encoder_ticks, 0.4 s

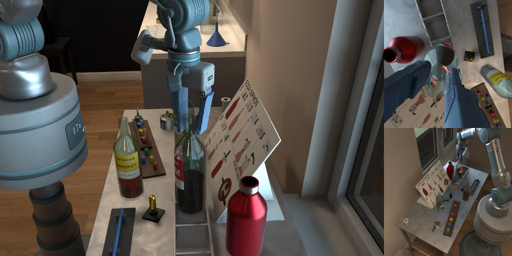R joints 31 35 90 0 56 -93, 538 -312 332, -2 0 -100, -88 48 2, 27. Torso joints 306. Base. Camera 581 -978 707, -4 87 -50, 100 3 -1
2406,2444,3070,2044,2685,994,27,306,0,0,2048

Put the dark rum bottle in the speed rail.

2406,2447,3074,2045,2677,993,0,306,0,0,2048
